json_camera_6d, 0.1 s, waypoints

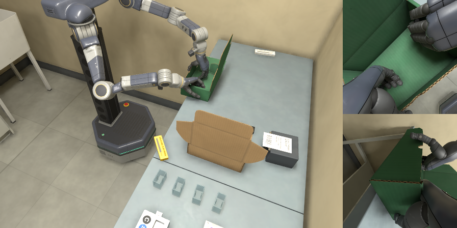R 144 -101 1265, 64 69 33, 45 -69 57, 8, tips 11 35 123, 21 58 123, 4 58 124, -13 59 121, -28 59 109. L 132 -233 1375, -43 40 81, -76 -65 -8, 58, tips 16 -10 124, 21 -81 126, 4 -85 125, -12 -90 121, -27 -91 109. Base. Camera 1783, 0 -67 -74
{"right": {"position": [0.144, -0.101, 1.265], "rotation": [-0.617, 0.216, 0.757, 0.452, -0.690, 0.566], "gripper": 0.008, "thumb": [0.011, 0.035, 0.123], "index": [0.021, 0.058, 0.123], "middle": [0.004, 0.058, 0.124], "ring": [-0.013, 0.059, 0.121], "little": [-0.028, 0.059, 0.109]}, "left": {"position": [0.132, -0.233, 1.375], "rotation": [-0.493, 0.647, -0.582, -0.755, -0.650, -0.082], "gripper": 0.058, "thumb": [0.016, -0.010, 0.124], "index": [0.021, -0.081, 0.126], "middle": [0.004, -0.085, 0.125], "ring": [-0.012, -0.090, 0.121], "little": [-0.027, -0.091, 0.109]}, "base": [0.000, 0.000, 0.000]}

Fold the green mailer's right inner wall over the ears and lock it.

{"right": {"position": [0.142, -0.092, 1.278], "rotation": [-0.611, 0.239, 0.755, 0.430, -0.700, 0.570], "gripper": 0.000, "thumb": [0.016, 0.048, 0.119], "index": [0.021, 0.058, 0.123], "middle": [0.004, 0.056, 0.123], "ring": [-0.012, 0.059, 0.121], "little": [-0.027, 0.059, 0.109]}, "left": {"position": [0.134, -0.229, 1.382], "rotation": [-0.492, 0.647, -0.583, -0.752, -0.653, -0.089], "gripper": 0.068, "thumb": [0.015, -0.004, 0.124], "index": [0.021, -0.090, 0.125], "middle": [0.004, -0.090, 0.125], "ring": [-0.012, -0.090, 0.121], "little": [-0.027, -0.091, 0.109]}, "base": [0.000, 0.000, 0.000]}
